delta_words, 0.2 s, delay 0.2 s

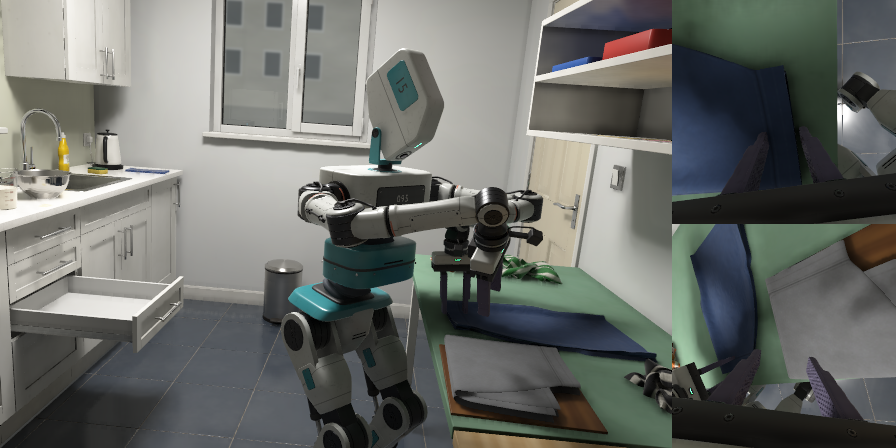R 373 384 1145, 22 87 45, -46 49 -74, 70. L 376 525 1449, 9 100 0, -100 9 0, 48. Base. Camera 1353, 1 20 98, 100 -7 0

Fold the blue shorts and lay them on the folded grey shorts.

R right 0 L down 15 tipaway 0 B500500500
